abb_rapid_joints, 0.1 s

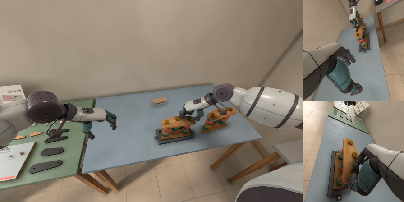R joints 20 75 -23 116 90 -52 -35, 505 -365 939, -1 -1 -100, 53 85 -1, 7, tips 24 38 132, 26 78 135, 9 54 87. L joints 85 63 -86 128 81 -49 -6, 499 119 1029, 0 0 -100, -34 94 0, 79, tips 22 -8 153, 34 -107 155, 9 -108 155. Torso joints 545. Camera 137 -22 1528, 69 -19 -70, -27 -96 0
T_ROB_R: MoveAbsJ [19.7,75.0,-23.2,116.0,90.0,-51.9,-35.0], vmax, fine, tool0;
T_ROB_R: g_MoveTo 7.3;
T_ROB_R: Set_thumb [23.7,38.2,132.5];
T_ROB_R: Set_index [26.2,78.2,134.7];
T_ROB_R: Set_middle [8.7,53.8,86.6];
T_ROB_L: MoveAbsJ [85.5,62.7,-86.1,127.9,81.2,-49.1,-6.1], vmax, fine, tool0;
T_ROB_L: g_MoveTo 78.8;
T_ROB_L: Set_thumb [21.5,-8.2,153.4];
T_ROB_L: Set_index [34.0,-107.4,155.0];
T_ROB_L: Set_middle [9.4,-107.5,154.8];
Set_torso [545.4];

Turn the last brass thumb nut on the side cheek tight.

T_ROB_R: MoveAbsJ [14.6,79.1,-22.1,120.9,76.5,-42.7,-10.1], vmax, fine, tool0;
T_ROB_R: g_MoveTo 0.0;
T_ROB_R: Set_thumb [25.2,46.3,130.0];
T_ROB_R: Set_index [27.7,69.7,131.2];
T_ROB_R: Set_middle [8.7,53.8,82.7];
T_ROB_L: MoveAbsJ [85.5,62.7,-86.1,127.9,81.1,-49.2,-6.0], vmax, fine, tool0;
T_ROB_L: Set_thumb [21.7,-8.2,153.4];
T_ROB_L: Set_index [34.0,-107.6,155.0];
T_ROB_L: Set_middle [9.4,-107.7,154.8];
